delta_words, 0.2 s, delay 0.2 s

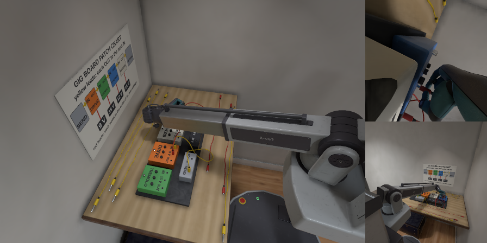R 14 809 852, 95 31 -4, 4 0 100, 0, tips 18 37 103, 19 59 104, 7 32 70, -8 29 64, -17 31 56. Base. Camera 902, -1 72 69, 100 1 0

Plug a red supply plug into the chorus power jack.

R down 2t501508496i501493496m500500500r500500499l501500500 B500500500
